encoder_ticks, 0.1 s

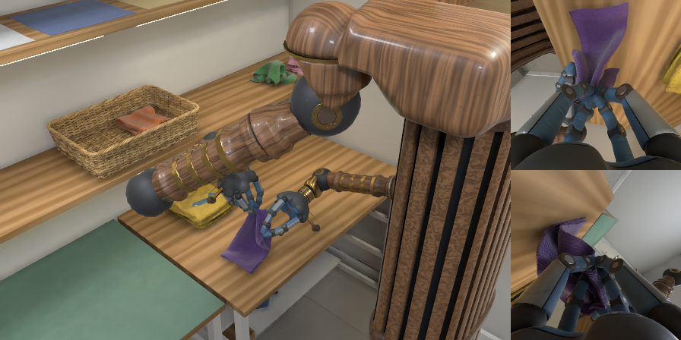R joints -40 -11 34 84 82 -74 -99, 471 3 112, 11 94 -31, 8 30 95, 4, tips 0 -13 178, 7 -2 180, 3 10 179, -12 0 181. L joints 39 58 -109 97 75 -65 -76, 537 -1 184, -18 -34 -92, 70 62 -36, 4, tips 0 11 178, 16 -2 181, -1 -12 179, -5 0 177. Torso joints 581. Base. Camera -402 918 1196, 59 -59 -55, -72 -69 -3
1587,1917,2434,3000,2980,1203,917,4,0,-13,178,7,-2,180,3,10,179,-12,0,181,2496,2714,813,3155,2896,1310,1180,4,0,11,178,16,-2,181,-1,-12,179,-5,0,177,581,0,0,2048

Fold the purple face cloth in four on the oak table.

1587,1917,2434,3000,2979,1203,917,0,0,17,156,-37,0,140,0,-33,141,39,0,139,2496,2714,813,3155,2896,1310,1180,1,0,-19,155,-32,0,141,0,31,142,34,0,142,581,0,0,2048
